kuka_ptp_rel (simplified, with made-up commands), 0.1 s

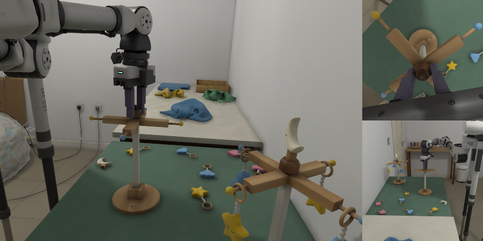R joints 69 102 -75 136 -71 92 -95, 559 9 275, 0 0 -100, 28 96 -1, 31. Torso joints 673. Base. Camera 815 -581 456, -21 93 -30, 97 23 5

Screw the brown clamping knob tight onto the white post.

PTP_REL {A1 0.56, A2 2.03, A3 -0.72, A4 0.03, A5 0.87, A6 -2.02, A7 10.69}
GRIP(0.3)
